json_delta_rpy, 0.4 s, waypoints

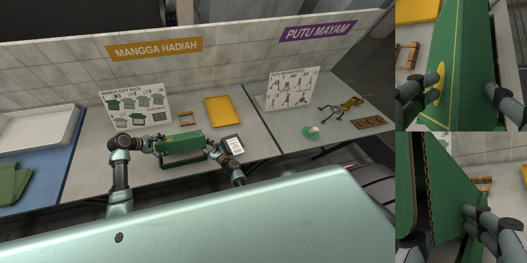R 473 -132 126, 87 40 -28, 37 -92 -17, 0, tips 0 -7 146, 12 8 146, -12 9 147. L 465 96 202, 20 -61 -76, -97 -1 -24, 56, tips 0 39 146, 12 -35 147, -12 -35 147. Base. Head -12 58. Camera 119 -15 854, 52 -11 -85, -21 -98 0

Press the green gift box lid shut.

{"right": {"position": {"x": -0.9, "y": 1.4, "z": 0.4}, "rotation": {"roll": 0.6, "pitch": 0.2, "yaw": 0.3}, "thumb": {"thumb_x": 0.0, "thumb_y": 15.5, "thumb_z": -9.0}, "index": {"index_x": 0.0, "index_y": -9.0, "index_z": -4.0}, "middle": {"middle_x": 0.0, "middle_y": -11.0, "middle_z": -4.5}}, "left": {"position": {"x": 7.2, "y": 0.5, "z": -7.2}, "rotation": {"roll": 0.2, "pitch": -0.5, "yaw": 0.0}, "grip": 0.31, "thumb": {"thumb_x": 0.0, "thumb_y": -6.4, "thumb_z": -1.0}, "index": {"index_x": 0.0, "index_y": 5.0, "index_z": -1.0}, "middle": {"middle_x": 0.0, "middle_y": 4.8, "middle_z": -1.0}}, "base": {"forward": -0.2, "left": 0.0, "turn_left": 0.0}}
